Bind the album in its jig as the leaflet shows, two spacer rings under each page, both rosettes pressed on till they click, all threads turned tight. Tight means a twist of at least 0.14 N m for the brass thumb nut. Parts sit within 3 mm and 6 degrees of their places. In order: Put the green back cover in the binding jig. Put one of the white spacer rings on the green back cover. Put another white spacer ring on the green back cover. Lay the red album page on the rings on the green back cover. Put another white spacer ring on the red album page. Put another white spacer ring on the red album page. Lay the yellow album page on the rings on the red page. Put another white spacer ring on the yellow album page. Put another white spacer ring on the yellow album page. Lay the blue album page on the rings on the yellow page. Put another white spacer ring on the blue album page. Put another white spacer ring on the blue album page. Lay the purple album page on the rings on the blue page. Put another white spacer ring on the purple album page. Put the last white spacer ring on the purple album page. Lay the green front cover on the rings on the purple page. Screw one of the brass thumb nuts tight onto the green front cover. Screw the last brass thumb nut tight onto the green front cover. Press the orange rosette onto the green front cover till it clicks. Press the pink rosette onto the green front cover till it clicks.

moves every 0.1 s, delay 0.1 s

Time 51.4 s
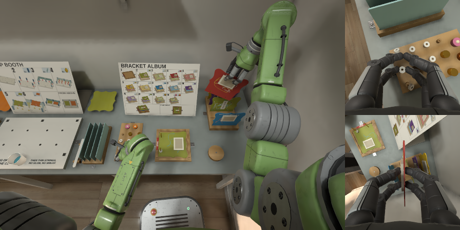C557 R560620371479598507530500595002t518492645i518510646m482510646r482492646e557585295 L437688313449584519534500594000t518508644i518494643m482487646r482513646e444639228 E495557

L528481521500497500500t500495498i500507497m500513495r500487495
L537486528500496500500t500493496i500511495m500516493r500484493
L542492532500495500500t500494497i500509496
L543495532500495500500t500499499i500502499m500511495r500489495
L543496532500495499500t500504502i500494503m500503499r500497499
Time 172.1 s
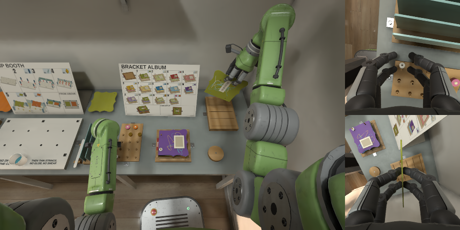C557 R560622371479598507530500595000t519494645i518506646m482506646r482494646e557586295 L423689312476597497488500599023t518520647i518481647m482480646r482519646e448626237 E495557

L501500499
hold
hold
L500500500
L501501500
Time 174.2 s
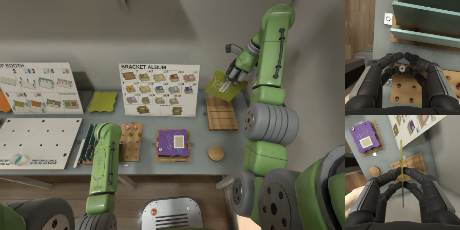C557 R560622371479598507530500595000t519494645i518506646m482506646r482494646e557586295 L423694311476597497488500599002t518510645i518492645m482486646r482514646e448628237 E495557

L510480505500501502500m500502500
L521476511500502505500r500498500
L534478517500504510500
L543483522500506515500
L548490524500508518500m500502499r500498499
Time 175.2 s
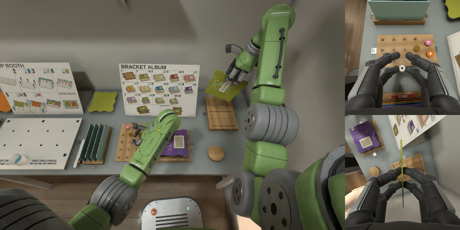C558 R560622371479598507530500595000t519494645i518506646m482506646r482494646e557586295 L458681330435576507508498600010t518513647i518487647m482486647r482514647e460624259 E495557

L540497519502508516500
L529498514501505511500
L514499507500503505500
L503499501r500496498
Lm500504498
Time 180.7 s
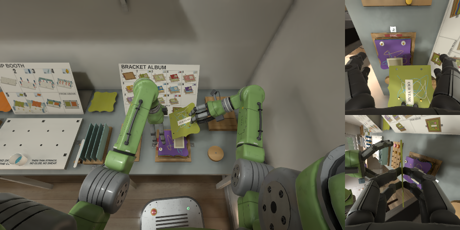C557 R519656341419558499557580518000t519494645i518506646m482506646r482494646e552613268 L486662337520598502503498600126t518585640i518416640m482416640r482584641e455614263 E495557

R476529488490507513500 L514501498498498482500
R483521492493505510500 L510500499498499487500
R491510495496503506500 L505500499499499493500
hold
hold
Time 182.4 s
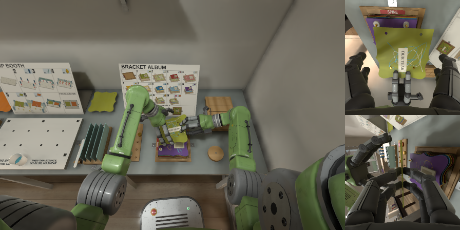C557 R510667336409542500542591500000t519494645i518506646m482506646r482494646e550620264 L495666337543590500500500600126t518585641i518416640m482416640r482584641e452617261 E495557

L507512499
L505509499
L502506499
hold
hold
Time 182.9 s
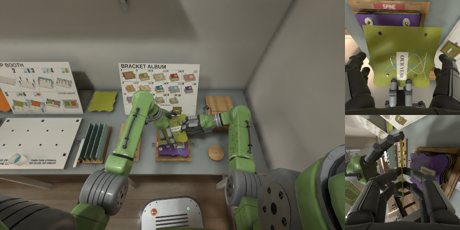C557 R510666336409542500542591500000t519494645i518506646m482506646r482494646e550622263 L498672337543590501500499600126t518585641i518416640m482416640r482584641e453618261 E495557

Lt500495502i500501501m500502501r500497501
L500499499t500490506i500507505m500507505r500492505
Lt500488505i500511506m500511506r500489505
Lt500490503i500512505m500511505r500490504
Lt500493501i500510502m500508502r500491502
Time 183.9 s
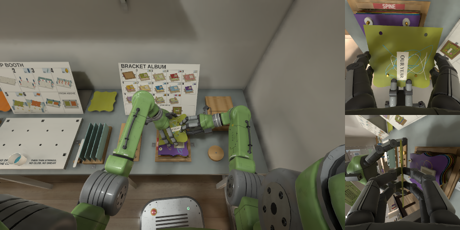C557 R510666336409542500542591500000t519494645i518506646m482506646r482494646e550622263 L498672337543590501500499600126t518574646i518426646m482426646r482573646e453618261 E495557

hold
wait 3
Rt500510495i500484492m500484492r500516492
Rt500499500i500499500m500499500r500501500
Ri500501500m500501500r500499500
Rt500499500i500501500m500501500r500499500
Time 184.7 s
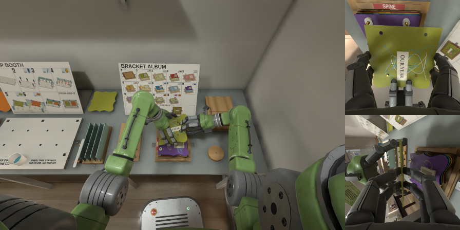C557 R510666336409543500543591500000t519492646i518507646m482507646r482493647e550622263 L498672337543590501500499600126t518574646i518426646m482426646r482573646e453618261 E495557

Rt500499499i500502499m500501499r500499499
Rt500498499i500502499m500502499r500498499
Rt500491501i500510500m500510500r500490500
hold
Ri500507501m500507501
hold
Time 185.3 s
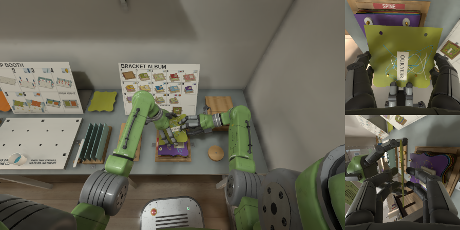C557 R510666336409542500542591500017t519483646i518517646m482517646r482484646e550622263 L498672337543590501500499600126t518574646i518426646m482426646r482573646e453618261 E495557

R506496499
R518491499
R528485501502498497500
R533481504505496493500
R533479508508494489500 L501502497500501502500
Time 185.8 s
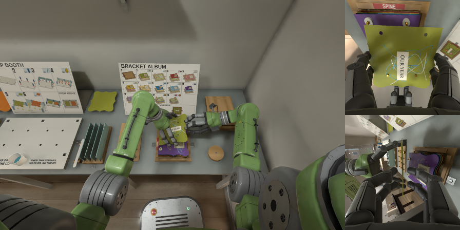C557 R519662337411545500545589503020t519482647i518518647m482518647r482482647e551620264 L498672337543590501500499600126t518574646i518426646m482426646r482573646e453618261 E495557

R531479511511493486500 L503506494500500507500
R526482511511493486500 L506510491500500513500
R519486508509494489500 L509513488500500517500
R511491505505496493500 L509515487500499519500
R505495502502498497500 L509516486500499520500
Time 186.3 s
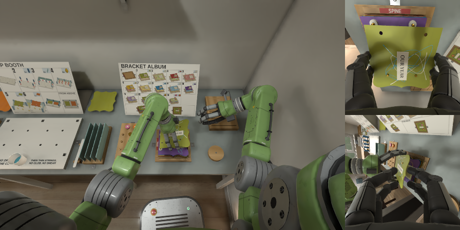C557 R533653342422563500561576523020t519482647i518518647m482518647r482482647e555613269 L501677333524597500500500600126t518574646i518426646m482426646r482573646e456618261 E495557

L508514488500500517500
R499499499 L506510491501500512500
L503506494501500507500
L501502497500500503500
hold
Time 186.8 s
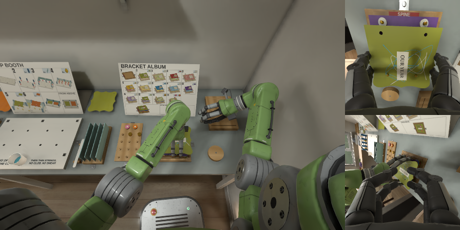C557 R533653343423564500562575524020t519482647i518518647m482518647r482482647e555612270 L503683328500600501499499600126t518574646i518426646m482426646r482573646e462618262 E495557

hold
L499500499
L497500499500500500500
L492501499500500501500
L489502499
L489502499500499501500m500517505r500476506
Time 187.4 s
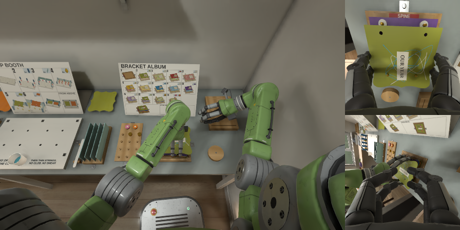C557 R533653343423564500562575524020t519482647i518518647m482518647r482482647e555612270 L502684328499600501499499600126t518574646i518426646m482426646r482573646e462618262 E495557

L492501499500499501500
L496500499
L498500499
hold
hold
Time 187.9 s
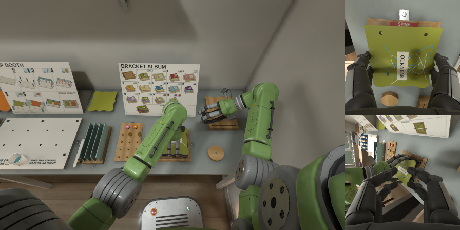C557 R534653343423564500562575524020t519482647i518518647m482518647r482482647e555612270 L498685328498600500498500600126t518574646i518426646m482426646r482573646e461618261 E495557

hold
L499500500
L499502500
L500504499
L500504499
L499504499
L499503499
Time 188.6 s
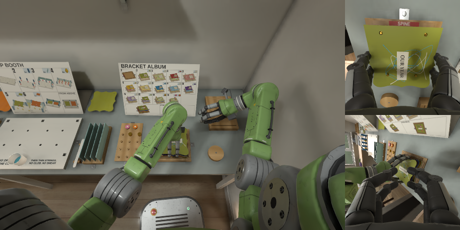C557 R534653343423564500562575524020t519482647i518518647m482518647r482482647e555612270 L499686329498600500498500600126t518574646i518426646m482426646r482573646e461619262 E495557

hold
hold
hold
L499498499t500496501i500511503m500512504r500483505
L499497499t500499500i500503501m500503501r500495501
Lt500501500i500499500m500499500r500501500
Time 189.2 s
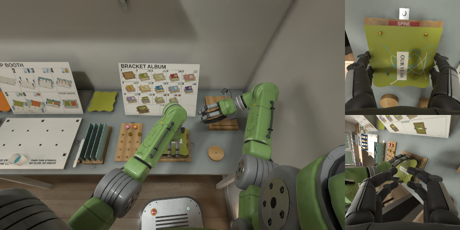C557 R534653343423564500562575524020t519482647i518518647m482518647r482482647e555612270 L498687329498600500499500600126t518574646i518426646m482426646r482573646e461619261 E495557

Li500499500m500499500
Lt500502500i500499499m500498499r500501500
Lt500502499i500498499m500498499r500502500
Lt500506497i500494497m500495497r500506497
L500497499t500507495i500492495m500493495r500508495
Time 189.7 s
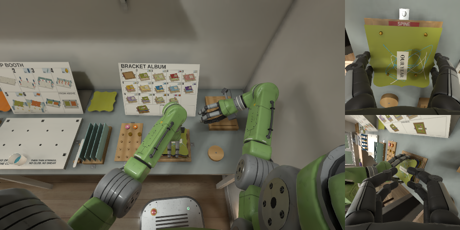C557 R534653343423564500562575524020t519482647i518518647m482518647r482482647e555612270 L498687329498600500498500600126t518577645i518424645m482423645r482576646e461619261 E495557

L499486499500499500500i500494497m500495497
L498476499500495500500t500492504i500505503m500505503r500495503
L494480499500481500500t500484506i500513505m500512505r500488505
L489491499499465501500i500515504m500513504r500488504
L486497499499456501500t500494501i500511502m500511502r500489502
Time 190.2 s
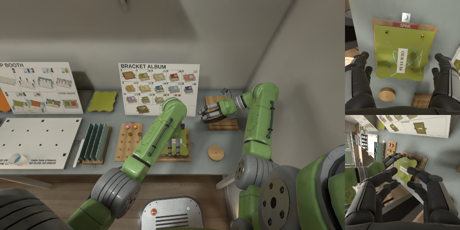C557 R534653343423564500562575524020t519482647i518518647m482518647r482482647e555612270 L497680329498600500486499599126t518574645i518423645m482423645r482577645e461616261 E495557

L486499498499453501500t500501500i500510501m500510501r500489501
L486499498499452501500t500501500i500512500m500512500r500488500
L486499499499452501500t500497500i500512500m500512500r500489500
L486500501499452501500t500491500i500511500m500511500r500489500
L487499503498452501500t500489500i500512500m500512500r500488500
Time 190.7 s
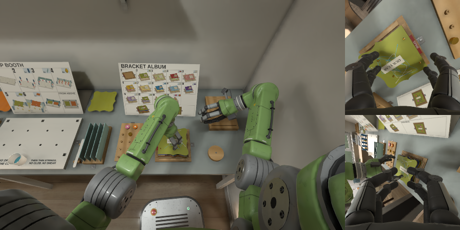C557 R534653343423564500562575524020t519482647i518518647m482518647r482482647e555612270 L490679328498600496415500552108t518567647i518443647m482442647r482558647e459612261 E495557

L488499504498452500500t500490500i500512500m500512500r500489500
L488499506499452500500t500491500i500512500m500512500r500489500
L487500506499452500500t500491500i500512500m500512500r500488500
L488499506499452500500t500490500i500512500m500512500r500488500
L487499505499452499500t500490500i500512500m500512500r500488500
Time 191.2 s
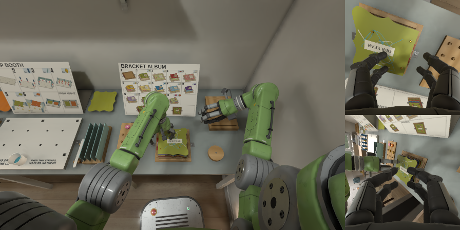C557 R534653343423564500562575524020t519482647i518518647m482518647r482482647e555612270 L484679331503600493407500464074t518551647i518461647m482460647r482541647e456608263 E495557

L485498507499452499500t500490500i500512500m500512500r500488500
L484499508500452499500t500490500i500505500m500505500r500495500
L484499510500452499500t500488500i500505500m500505500r500494500
L483499510500452499500t500488500m500503500
L482500510500452499500t500498499i500503499r500497499
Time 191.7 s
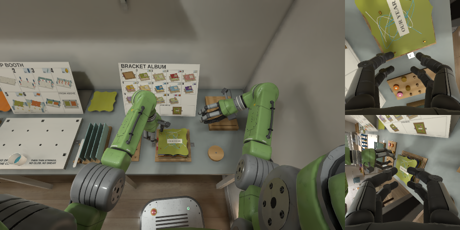C557 R534653343423564500562575524020t519482647i518518647m482518647r482482647e555612270 L476679336510599497471500404044t518534647i518474647m482473647r482527647e453605263 E495557

L480502510500452499500t500496499i500509498m500509498r500491498
L477505511501453499500t500495500i500501500m500501500r500499500
L471512512501452499500t500494499i500504499m500505499r500495499
L467517512502454499500t500499500i500496501m500497501r500503501
L471516510502462500500t500499501
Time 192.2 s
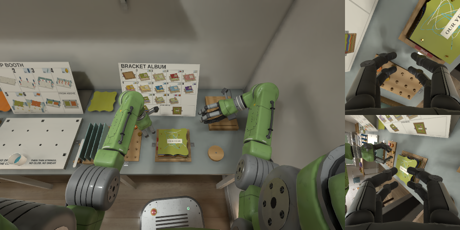C557 R534653343423564500562575524020t519482647i518518647m482518647r482482647e555612270 L464682343510599506557499418029t518525646i518480646m482479646r482521646e450606263 E495557

L478512507501472500500t500499501
L488506503501485500500t500499500
Lm500499500
hold
L500499499
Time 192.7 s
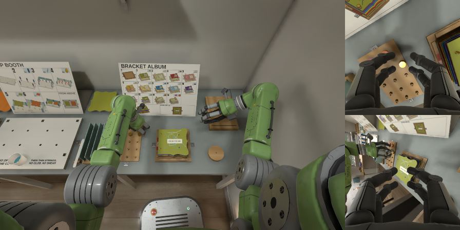C558 R534653343423564500562574524020t519482647i518518647m482518647r482482647e555612270 L455687346507599512587499450031t518524647i518477647m482477647r482523647e448608263 E495557

R499500498501499500500 L500500499
R496503497504495500500 L500504499
R493505495508490500500e499501501 L500509499e500508501
R491507494512486501500e499498501 L500511499e500510501
R489509492514484502500e499497501 L500510499t500497500i500503500m500503500r500497500e500510501
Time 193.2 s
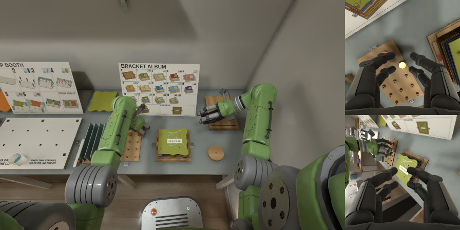C557 R532654342423564498560573533020t519482647i518518647m482518647r482482647e554613270 L455689346507599512586500450031t518524647i518477647m482476647r482523647e448609264 E495557

R488509492515482502500 L500509499t500495500i500505500m500505500r500495500
R487509491515482501500 L500509499t500495500i500505500m500505500r500495500
R488509492515482501500 L500506499t500495500i500505500m500505500r500495500
R488510492515482502500 Lt500499499i500502499m500502499r500498499
R488510492515482502500 Lt500495498i500508497m500508497r500492497
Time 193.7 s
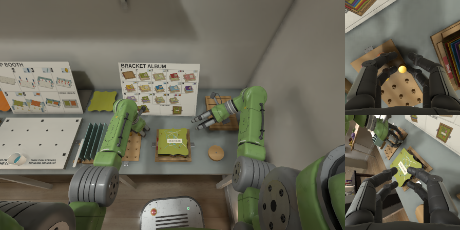C557 R526659338424564490541560569020t519482647i518518647m482518647r482482647e553614270 L455693347507599512586500450020t518518647i518482647m482481647r482518647e448612264 E495557

R488509492515482501500 Lt500491497i500513495m500514495r500486495
R488509492515483501500 Lt500489497i500515495m500517494r500483494
R488509492515483502500 L499499499
R488509492515482502500e498504499 L499493499t500497499i500505498e500502499
R488509492515482501500e498499501 L501485498500499500500t500507503i500490504m500500501r500498500e500503496
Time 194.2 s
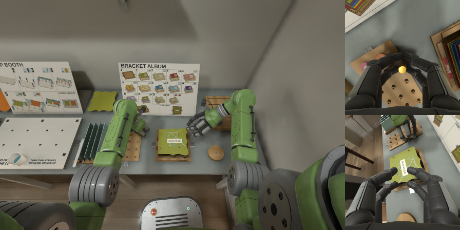C557 R519664334426565483512537592020t519482647i518518647m482518647r482482647e550619269 L455693347507599512586500450000t518508643i518495642m482485645r482516646e448612264 E495557

R488509491514482501500e498497500 L507478495500494500500r500498501e502503492
R488509491515482501500e498497500 L514474492500488500500i500491504m500501501e504503488
R488509492515482502500e498497499 L525474486500479500500e506505484
R488510492514483502500e498497500 L534476480500471500500m500503500r500497499e507506483
R487516494511488501500 L540485476500467500500m500504499r500497499
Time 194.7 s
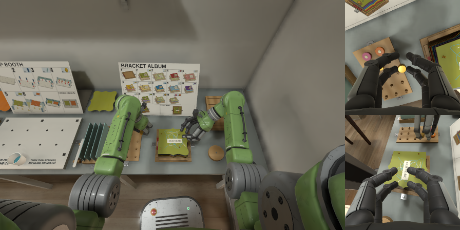C557 R513669329431569477478510597020t519482647i518518647m482518647r482482647e548617268 L461682343505599513594500467013t518515646i518485646m482482648r482517648e450614258 E495557

R487521496507494500500 L542494476499467500500r500496498
R491519498503498500500 L535499480499475500500m500505498
R496514499 L525501485500484500500
R498511499500500500500 L513502491m500505498
R499509498 L504501496499498499500m500505498r500495498
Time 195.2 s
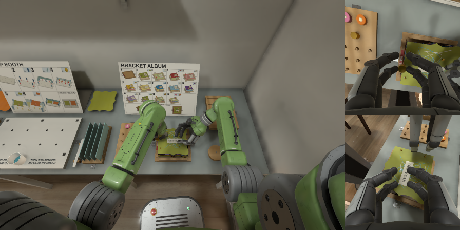C557 R508679328433571476466500594020t519482647i518518647m482518647r482482647e547621267 L480678333497599514599501516014t518515646i518485647m482483647r482517647e453612252 E495557

R500505498 Lm500506498
L499499500r500494498
R500505498
hold
Lm500507498r500493498
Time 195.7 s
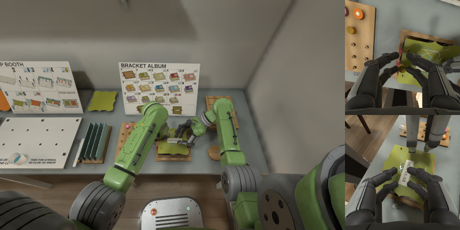C557 R508680329433571477466499594020t519482647i518518647m482518646r482481646e547621268 L481679332498599513598500517014t518515646i518485647m482484647r482517647e454612253 E495557

Rr500501501
hold
L501499501
Rm500500501 Lr500492498
Lm500508498
Lm500508497
Rr500501501 Lr500492497
L501500495
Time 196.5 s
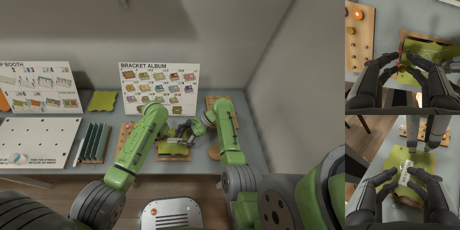C557 R508680329433571477466499594020t519482647i518518647m482518647r482482646e547621268 L481678332498599513598500517014t518515646i518485647m482484647r482516647e454612253 E495557

Re500501499 L502501486m500508497r500491497e496506487
Re500500499 L503502480m500509497e494510483
L503502479r500491497
L502502484
L501503493
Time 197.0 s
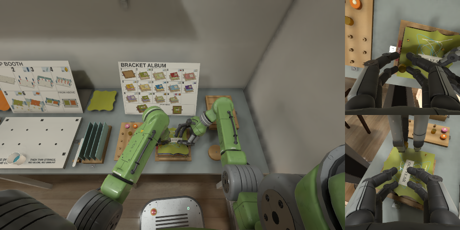C557 R508679329433571477466499594020t519482647i518518647m482518647r482482647e547620268 L482678325498599514598500517014t518515646i518485647m482484647r482516647e452614247 E495557

L500504499r500490496
L500504500m500510496
Rr500500501 L500503500
hold
hold
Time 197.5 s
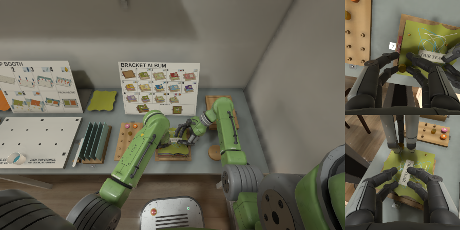C557 R508679329433571477466499594020t519482647i518518647m482518647r482482647e547620268 L482680323497599513598500517014t518515646i518485647m482484647r482516647e451614245 E495557

Lm500510496r500489496
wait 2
Rr500499501 L500500500
Re500501499 L501501500501507500500m500511496r500488495e499506498
L504501499500529500500
Rm500500499 L506500498500550500500r500488496
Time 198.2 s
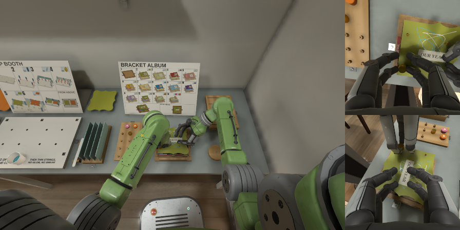C557 R508679329433571477466499594020t519482647i518518647m482518647r482482647e547619268 L483680323499599514600500507014t518515646i518485647m482484647r482516647e451615245 E495557

L506500498500558500500r500488496
L506501496500559500500
L505500494500559500500
Rm500499500 L504500493499559500500m500512496
Rr500498501 L502500493499559500500
